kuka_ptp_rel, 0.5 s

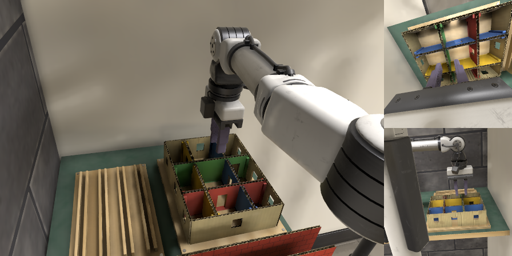R joints -59 94 88 128 -95 -89 85, 619 -35 135, 0 -1 -100, -45 89 -1, 30. Torso joints 613. Base. Camera 595 505 521, 13 -83 -55, -98 -20 6

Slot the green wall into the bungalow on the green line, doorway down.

PTP_REL {A1 -2.56, A2 2.76, A3 -7.66, A4 3.82, A5 -7.12, A6 -3.44, A7 -2.19}
